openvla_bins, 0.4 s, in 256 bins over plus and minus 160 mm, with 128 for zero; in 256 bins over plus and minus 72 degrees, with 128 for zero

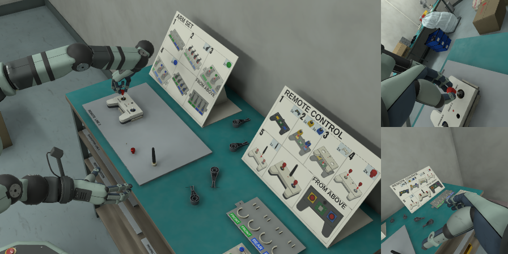R -199 133 1114, 42 -23 88, 85 43 -29, 81, tips 13 -10 103, 18 89 104, 3 90 105, -11 90 102. L -267 -145 1707, -1 76 65, 98 -13 17, 10, tips 13 -26 104, 20 -49 106, 5 -49 105, -8 -35 51. Base. Camera 1099, 0 -75 -66

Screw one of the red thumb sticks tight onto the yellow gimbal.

128 128 128 128 128 128 255 128 128 128 128 128 128 128 128 128 128 128 128 129 132 131 128 128 128 0 128 128 128 128 128 128 128 128 128 128 128 128 128 128 128
